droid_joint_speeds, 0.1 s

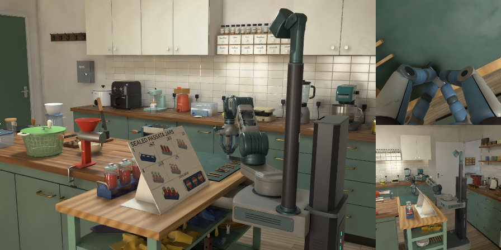R joints 40 13 50 54 0 76 22, 496 -513 50, 0 0 -100, 27 -96 0, 19, tips 0 -18 158, 15 0 158, 0 19 158, -15 0 159. Torso joints 579. Base. Camera -437 1493 578, 51 -84 -17, -86 -52 1

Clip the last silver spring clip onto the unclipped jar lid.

[0.00, 0.00, 0.00, 0.00, 0.00, 0.00, 0.00, 0.99, 0.000, 0.000, 0.000, 0.000, 0.000, 0.000, 0.000, 0.000, 0.000, 0.000, 0.000, 0.000, 0.000, 0.000, 0.000, 0.00]
